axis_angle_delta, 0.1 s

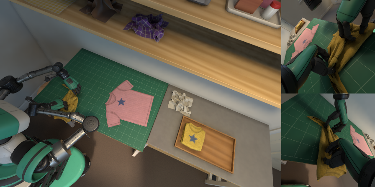R 420 -23 17, 1 0 -100, 97 -26 1, 20, tips 16 31 124, 21 65 125, 4 66 125, -12 61 122, -27 63 109. L 570 -26 19, -1 0 -100, 27 96 0, 32, tips 19 -15 126, 21 -61 125, 4 -63 125, -12 -57 122, -28 -58 109. Base. Camera 249 -604 1007, 48 10 -87, 40 -91 12

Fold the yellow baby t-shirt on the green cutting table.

right position: 0.0 -0.2 -0.2; rotation: -0.38 0.84 0.39 0.4; gripper: 2.2; thumb: -0.1 -0.3 0.1; index: 0.0 -0.1 0.0; middle: 0.0 0.0 0.0; ring: 0.0 0.0 0.0; little: 0.0 0.1 0.0
left position: 0.1 -0.4 -0.3; rotation: -0.88 0.13 -0.46 0.7; gripper: 1.6; thumb: -0.4 -1.6 -0.2; index: 0.0 0.0 0.0; middle: 0.0 0.0 0.1; ring: 0.0 0.0 0.0; little: 0.0 -0.1 0.0
base: 0.0 0.0 0.0
